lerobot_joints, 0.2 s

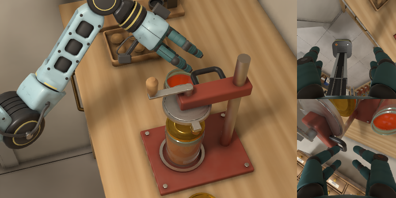R joints 33 12 16 97 140 93 89, 525 -549 253, 23 -77 -60, 65 58 -49, 27, tips 19 -22 131, 19 22 131, -19 21 131, -19 -21 131. L joints 108 -7 -84 60 -76 102 -21, 461 -92 346, 0 0 -100, 0 -100 0, 112, tips 19 66 131, 19 -66 131, -19 -66 131, -19 66 131. Torso joints 824. Camera -98 -801 954, 54 30 -78, 49 -87 0
{"right_j1.pos": 33.3, "right_j2.pos": 11.6, "right_j3.pos": 15.8, "right_j4.pos": 97.2, "right_j5.pos": 140.4, "right_j6.pos": 93.2, "right_j7.pos": 89.4, "right_grip.pos": 24, "right_thumb_x.pos": 18.7, "right_thumb_y.pos": -21.5, "right_thumb_z.pos": 130.9, "right_index_x.pos": 18.6, "right_index_y.pos": 22.0, "right_index_z.pos": 130.9, "right_middle_x.pos": -18.6, "right_middle_y.pos": 21.5, "right_middle_z.pos": 130.8, "right_ring_x.pos": -18.6, "right_ring_y.pos": -20.5, "right_ring_z.pos": 130.6, "left_j1.pos": 107.9, "left_j2.pos": -6.8, "left_j3.pos": -83.9, "left_j4.pos": 59.8, "left_j5.pos": -76.4, "left_j6.pos": 102.0, "left_j7.pos": -20.9, "left_grip.pos": 100, "left_thumb_x.pos": 18.6, "left_thumb_y.pos": 66.1, "left_thumb_z.pos": 131.0, "left_index_x.pos": 18.6, "left_index_y.pos": -66.1, "left_index_z.pos": 131.0, "left_middle_x.pos": -18.6, "left_middle_y.pos": -66.1, "left_middle_z.pos": 131.0, "left_ring_x.pos": -18.6, "left_ring_y.pos": 66.2, "left_ring_z.pos": 131.0, "t1.pos": 823.7}

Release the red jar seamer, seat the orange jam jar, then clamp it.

{"right_j1.pos": 35.4, "right_j2.pos": 13.4, "right_j3.pos": 19.8, "right_j4.pos": 90.3, "right_j5.pos": 143.2, "right_j6.pos": 87.0, "right_j7.pos": 86.4, "right_grip.pos": 26, "right_thumb_x.pos": 18.7, "right_thumb_y.pos": -22.9, "right_thumb_z.pos": 131.2, "right_index_x.pos": 18.6, "right_index_y.pos": 23.1, "right_index_z.pos": 131.3, "right_middle_x.pos": -18.6, "right_middle_y.pos": 23.4, "right_middle_z.pos": 131.5, "right_ring_x.pos": -18.6, "right_ring_y.pos": -23.2, "right_ring_z.pos": 131.2, "left_j1.pos": 107.9, "left_j2.pos": -6.7, "left_j3.pos": -84.0, "left_j4.pos": 59.8, "left_j5.pos": -76.4, "left_j6.pos": 102.0, "left_j7.pos": -20.9, "left_grip.pos": 100, "left_thumb_x.pos": 18.6, "left_thumb_y.pos": 66.1, "left_thumb_z.pos": 131.0, "left_index_x.pos": 18.6, "left_index_y.pos": -66.1, "left_index_z.pos": 131.0, "left_middle_x.pos": -18.6, "left_middle_y.pos": -66.1, "left_middle_z.pos": 131.0, "left_ring_x.pos": -18.6, "left_ring_y.pos": 66.2, "left_ring_z.pos": 131.0, "t1.pos": 823.9}
